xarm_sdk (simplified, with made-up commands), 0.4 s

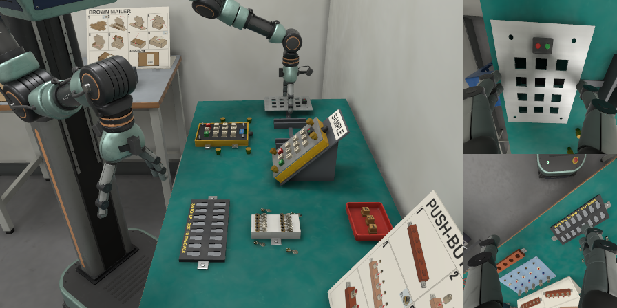R 476 -203 202, 0 0 -100, 0 100 0, 126, tips 0 -75 146, 12 74 147, -12 74 147. L 348 645 31, 0 0 -100, 56 -83 0, 119, tips 0 69 146, 12 -67 147, -12 -67 147. Base. Camera 1031 -570 679, -53 66 -54, 79 61 -4
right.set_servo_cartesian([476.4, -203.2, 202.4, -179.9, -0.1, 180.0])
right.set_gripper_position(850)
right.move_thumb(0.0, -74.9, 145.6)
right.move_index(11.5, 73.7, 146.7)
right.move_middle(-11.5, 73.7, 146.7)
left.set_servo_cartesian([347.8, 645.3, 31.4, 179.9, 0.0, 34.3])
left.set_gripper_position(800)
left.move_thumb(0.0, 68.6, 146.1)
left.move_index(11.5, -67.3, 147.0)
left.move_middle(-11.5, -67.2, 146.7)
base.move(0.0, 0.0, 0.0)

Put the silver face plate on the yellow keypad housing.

right.set_servo_cartesian([476.5, -203.0, 202.4, -179.9, -0.1, 180.0])
left.set_servo_cartesian([347.4, 645.5, 41.0, 180.0, 0.1, 34.3])
left.set_gripper_position(699)
left.move_thumb(0.0, 51.5, 149.2)
left.move_index(11.5, -54.5, 150.0)
left.move_middle(-11.5, -53.3, 149.7)
base.move(0.2, 0.0, 0.0)
